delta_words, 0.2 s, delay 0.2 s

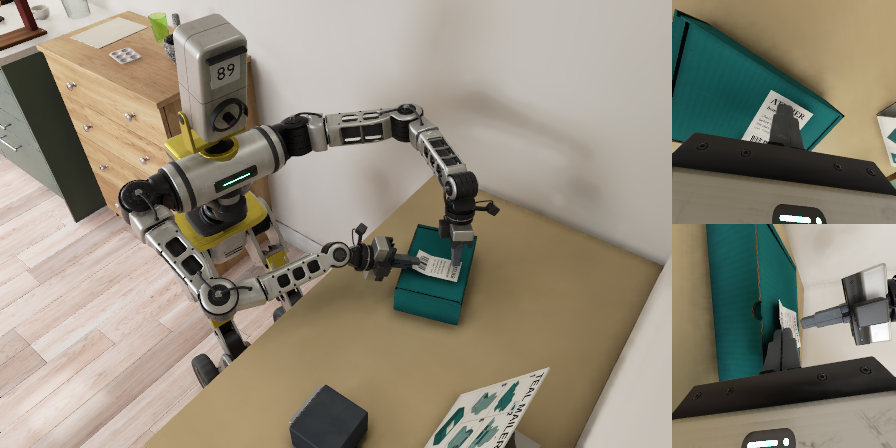R 166 991 930, 94 31 14, 31 -95 5, 0. L 268 977 921, 2 98 -19, 1 -19 -98, 0. Base. Camera 1082, -2 68 74, 100 3 0

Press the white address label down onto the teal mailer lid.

R right 0 close 1 L down 17 tipaway 0 open 1 B500500500
